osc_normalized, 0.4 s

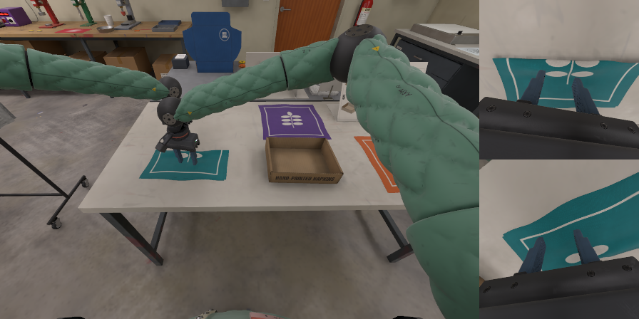R 641 202 78, -2 -3 -100, 22 97 -3, 48. L 773 254 79, -12 -2 -99, -22 -97 5, 46. Base. Head 0 45. Camera 146 5 588, 70 0 -71, 0 -100 0

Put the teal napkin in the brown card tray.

[-0.076, 0.173, -0.011, 0.028, -0.089, 0.301, 0.12, -0.032, -0.120, -0.009, 0.054, -0.100, 0.287, 0.09, 0.000, 0.000, 0.000, 0.000, 0.000]
